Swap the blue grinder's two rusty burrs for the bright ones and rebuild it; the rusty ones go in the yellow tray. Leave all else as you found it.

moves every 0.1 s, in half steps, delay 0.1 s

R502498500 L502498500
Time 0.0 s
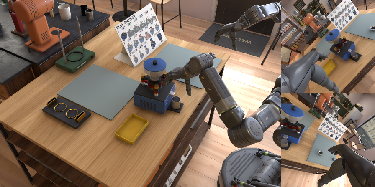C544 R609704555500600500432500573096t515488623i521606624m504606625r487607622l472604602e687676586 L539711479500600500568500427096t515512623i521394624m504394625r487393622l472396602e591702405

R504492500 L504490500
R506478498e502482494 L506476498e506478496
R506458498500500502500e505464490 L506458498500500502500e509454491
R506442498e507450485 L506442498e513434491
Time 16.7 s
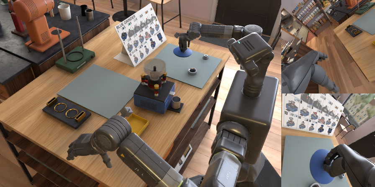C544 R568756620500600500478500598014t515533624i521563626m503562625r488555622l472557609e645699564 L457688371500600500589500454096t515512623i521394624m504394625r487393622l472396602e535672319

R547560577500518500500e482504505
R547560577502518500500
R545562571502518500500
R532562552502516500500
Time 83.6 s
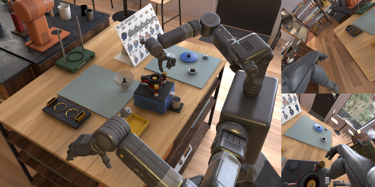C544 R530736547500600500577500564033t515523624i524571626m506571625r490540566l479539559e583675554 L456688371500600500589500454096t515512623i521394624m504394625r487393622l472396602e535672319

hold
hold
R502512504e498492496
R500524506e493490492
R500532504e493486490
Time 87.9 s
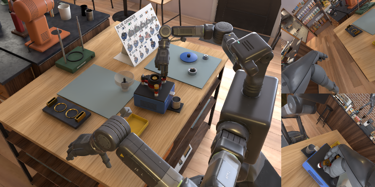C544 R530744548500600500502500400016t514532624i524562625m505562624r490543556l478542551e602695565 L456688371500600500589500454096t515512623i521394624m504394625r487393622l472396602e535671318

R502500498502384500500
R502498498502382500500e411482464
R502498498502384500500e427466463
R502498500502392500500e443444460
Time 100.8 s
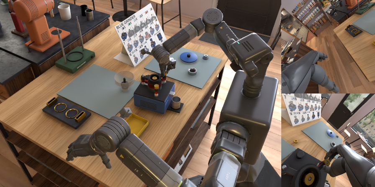C544 R530744547500600500528500596017t515530624i524562625m506562625r490541563l479540557e590669554 L456688371500600500589500454096t515512623i521394624m504394625r487393622l472396602e535672319

R502498502500378500500l500500498
R502498502500378500500r500500497l500500498e612552551
R502498502500380500500
R502498502498380502500r500501497l500501498
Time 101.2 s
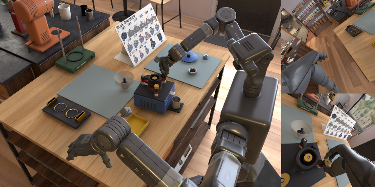C544 R530744547501600500448500585016t515531624i524562625m506562625r490541559l479540554e611676563 L456688371500600500589500454096t515512623i521394624m504394625r487393622l472396602e535672319

R502498502498386502500
R502498502500394502500
R500498502500404500500i498490497m500493497r500501498l500501498
R500498500498410500500
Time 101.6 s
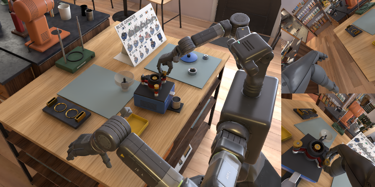C544 R530743547500600501407500536016t515531624i525563625m506562625r490542557l478541553e625683566 L456688371500600500589500454096t515512623i521394624m504394625r487393622l472396602e535672319

R500498500498416500500
R500498500498416500500
R500498500498414500500e486522505
R500498500498410500500
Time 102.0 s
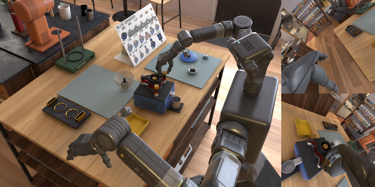C544 R530743548501600501402501479016t515531624i524563625m506562625r490542556l478542551e630688566 L456688371500600500589500454096t515512623i521394624m504394625r487393622l472396602e535672319

R502498500498406500500
R502498500500394500500
R502498500500386500500
R502498500500380500500e399502495
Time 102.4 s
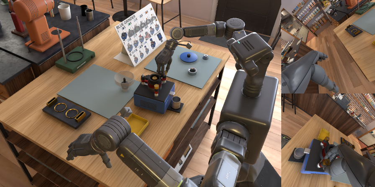C544 R530743548501600500436501423016t515531624i524563625m506562625r490542556l478542551e622691567 L456688371500600500589500454096t515512623i521394624m504394625r487393622l472396602e535672319

R502498498500380500500
R502498498500378500500t501512497i498492498m500495498r500501500e386492476
R504498500500378500500
R504498500500378500500t501515496m500495498
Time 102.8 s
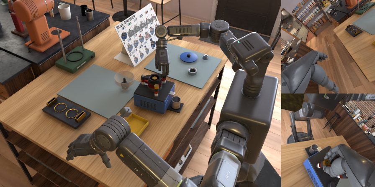C544 R530743548500600500513500401017t515530624i524562625m506562625r490543556l478542551e601692565 L456688372500600500589500454096t515512623i521394624m504394625r487393622l472396602e535672319

R504498500502380500500t502517495i499491497m500494498e414496466
R502498500502378498500t502518494e425470461
R504498500502396498500e443452462
R504496502502438498500
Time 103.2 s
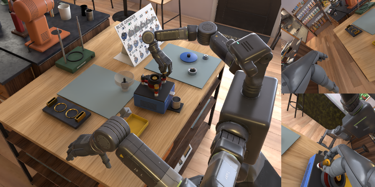C544 R530743547500600499586499448016t516530624i524562625m507561625r490543556l478542551e581687556 L456688371500600500589500454096t515512623i521394624m504394625r487393622l472396602e535672319

R504498502502476500500
hold
hold
Rt500515496i498492498
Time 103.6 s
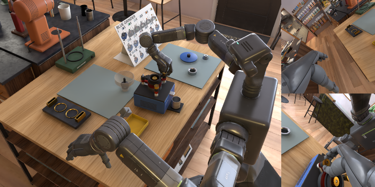C544 R530743547500600499591499458016t516530624i524562625m507561625r490543556l478542551e580685555 L456688371500600500589500454096t515512623i521394624m504394625r487393622l472396602e535672319

R504498502502510500500t500506498i499497499m500498499
R504498502500546502500t500499500i500501500m500501500
R504498502500584502500m500501500e538502522
R504498504500606500500t501499500i500502500m500502500
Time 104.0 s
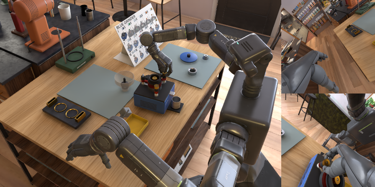C544 R530743547500600500581500441020t515528625i524563626m507563625r490543556l478542551e581686556 L456688371500600500589500454096t515512623i521394624m504394625r487393622l472396602e535672319

R504498504500614500500t501499500i500502500m500502500
R504500502500614502500t500496500i500505500m500504500e585506536
R504498502500614502500m500505500r500500503l500499501
R502498502500614502500t500498500r500499504l501498505e606496527
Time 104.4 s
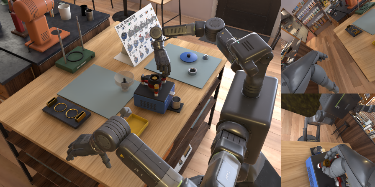C544 R530743548500600501509501400028t515525625i524568625m507567625r490543557l478541551e599687564 L456688371500600500589500454096t515512623i521394624m504394625r487393622l472396602e535672319

R502498500498614502500r500498507l500499504
R502498500498612502500l500499503e605494513
R502498500498612502500r499500503l501499504
R500498500500604502500t499500500r500500502l501499504e586490500
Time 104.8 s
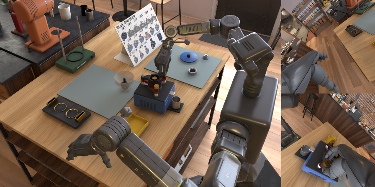C544 R530743548501600500437501422029t516524625i524569626m507568625r490541563l478539556e619686567 L457688371500600500589500454096t515512623i521394624m504394625r487393622l472396602e535672319

R500500500500596502500r500500502
R500500500500588502500m499501500e548480493
R498498500500582500500r500499501
R500498500498578500500e520492497
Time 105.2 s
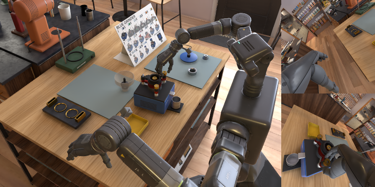C544 R530743548500600500406500466029t515524625i524569626m506569625r490541565l479539559e628684566 L457688371500600500589500454096t515512623i521394624m504394625r487393622l472396602e535672319

R500498500500578500500e506510502
R500500500500580500500e496524506
R498498502500584500500e478526507
R498500502500594500500
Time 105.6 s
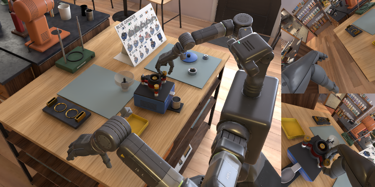C544 R530743547501600500402501519029t515524625i524569626m506569625r490540566l479539559e629684566 L457688371500600500589500454096t515512623i521394624m504394625r487393622l472396602e535672319

R498498502500604500500
R498498500502610500500
R500498500502612500500
R500500502502614500500
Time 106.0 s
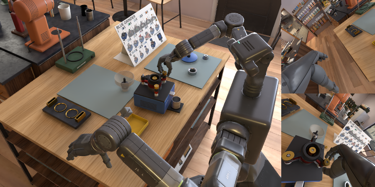C544 R530743547500600499437500578029t515524625i524569626m506569625r490540566l479539559e618683566 L457688371500600500589500454096t515512623i521394624m504394625r487393622l472396602e535672319

R500500502500614498500e390466469
R500500502500614498500
R500498502500614498500e403478460
R502500500500614496500e413474456
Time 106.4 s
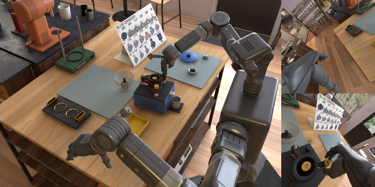C544 R530743547499600500519500598029t515524625i524569626m506569625r490540566l479539559e593678559 L456688371500600500589500454096t515512623i521394624m504394625r487393622l472396602e535672319

R502498502500612498500e427464453
R502496502500578500500
R502498502500538500500
hold
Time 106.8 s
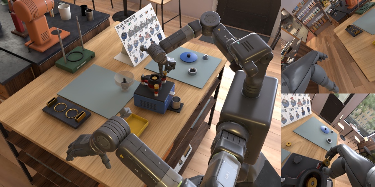C544 R530743547499600500566500575029t515524625i524569626m506569625r490540566l479539559e584673553 L456688371500600500589500454096t515512623i521394624m504394625r487393622l472396602e535672319

hold
hold
R502498500500498500500t500505500i500495500m500496500
Rt500511500m500490500
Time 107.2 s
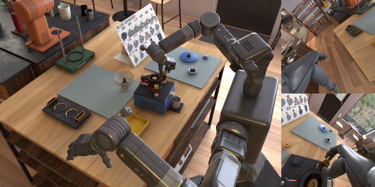C544 R530743547500600500567500574027t515525625i524567626m506568625r490540566l479539559e583674553 L456688371500600500589500454096t515512623i521394624m504394625r487393622l472396602e535672319

R502498502500496500500t500506500i500494500m500490500
R502500502500490500500t500500499i500494500m500495500
R502500504500456500500t500504499i499499500m500499499
R502500502500416500500t501512497i499498499m500497498r500500499l500500499e543488517
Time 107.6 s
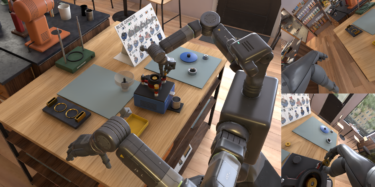C544 R530743547500600500558500582019t515528625i524562626m506562626r490540566l479539559e585673554 L456688371500600500589500454096t515512623i521394624m504394625r487393622l472396602e535672319

R502498502500394500500t501519495i499495498m500494497r500500497l500500497
R502498502500388500500t501521494i499492497m500492497l501500497
R502498502500388500500r500500497e592504534
R502498504500386500500r500500497l501501498
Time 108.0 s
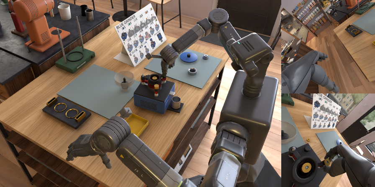C544 R530743547501600500498500600016t516531625i524563625m506562625r490540563l479539556e595672558 L456688371500600500589500454096t515512623i521394624m504394625r487393622l472396602e535672319

R502498502500386502500l500500498
R500498502498388502500t500518494r500500497l500500498
R500498502498390502500l500500498
R500498502500392502500i498491497r500501497l500501498
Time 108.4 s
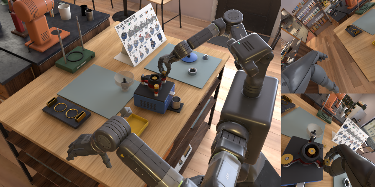C544 R530743547501600500429501570016t516531625i524563625m506562625r490540560l479539554e615678564 L456688371500600500589500454096t515512623i521394624m504394625r487393622l472396602e535672319

R500498502500400502500
R500498500500408502500
R500498500498412500500t499517494r499501499l500501499
R500498500498414500500
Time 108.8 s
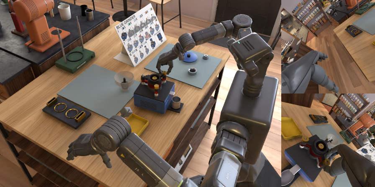C544 R530743547500600501401500511016t516532625i523564625m506562625r490541557l479540552e629686566 L456688371500600500589500454096t515512623i521394624m504394625r487393622l472396602e535672319

R500498500500416502500e490526505
R500498500500414502500i499491497r500501499l500501499
R502498500500410500500
R500498500500404500500
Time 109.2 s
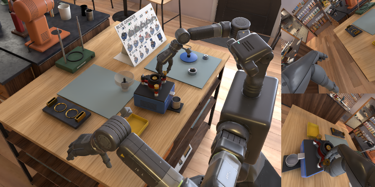C544 R530743548500600500415501448016t515531624i523563625m506562625r490542556l478542551e626691567 L456688371500600500589500454096t515512623i521394624m504394625r487393622l472396602e535672319

R502498500500396500500
R502498500498390500500
R502498498498388500500e399500491
R502498498500386500500
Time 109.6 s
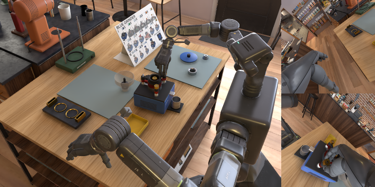C544 R530743548500600500462500408016t514531624i523563625m506562625r490542556l478542551e615692567 L456688371500600500589500454096t515512623i521394624m504394625r487393622l472396602e535672319

R502498498500386500500
R502498500502386500500e402498470
R504498500502388500500
R504498500502388500500e420484465
